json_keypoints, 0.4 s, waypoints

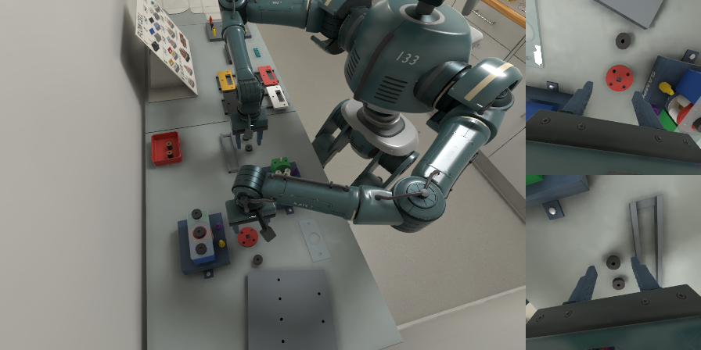R 397 -173 37, 0 0 -100, 94 -34 0, 59. L 560 92 63, -1 1 -100, 94 -35 -1, 68. Base. Camera 713 322 711, -35 -44 -83, -82 56 4
{"right": {"points": [397.1, -172.6, 157.2, 360.5, -159.2, 37.1, 434.4, -185.9, 37.3]}, "left": {"points": [561.6, 90.8, 183.2, 601.2, 76.2, 62.7, 519.2, 106.9, 63.8]}, "base": [0.0, 0.0, 0.000]}

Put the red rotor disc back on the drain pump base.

{"right": {"points": [397.0, -172.7, 157.2, 360.4, -159.2, 37.1, 434.3, -185.9, 37.3]}, "left": {"points": [573.4, 92.8, 132.2, 613.9, 78.0, 12.0, 531.9, 108.8, 12.5]}, "base": [-0.2, -0.1, 0.000]}
